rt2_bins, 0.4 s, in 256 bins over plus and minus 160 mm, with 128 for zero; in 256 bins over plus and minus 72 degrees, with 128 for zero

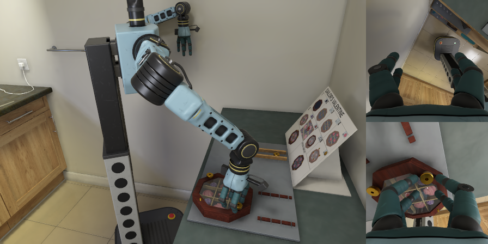R 250 -499 63, -6 7 -100, -76 -65 0, 32, tips 18 -24 131, 19 24 131, -19 24 131, -19 -24 131. L 322 358 376, 0 0 -100, 0 -100 0, 106, tips 19 61 131, 19 -61 131, -19 -61 131, -19 61 131. Base. Camera -32 -1072 662, 20 87 -44, 97 -24 -4

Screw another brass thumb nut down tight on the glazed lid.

0 125 117 128 128 128 212 183 128 128 128 128 128 128 128 128 128 128 128 128 128 128 128 128 128 128 13 128 128 128 128 128 128 128 128 128 128 128 128 128 128 128
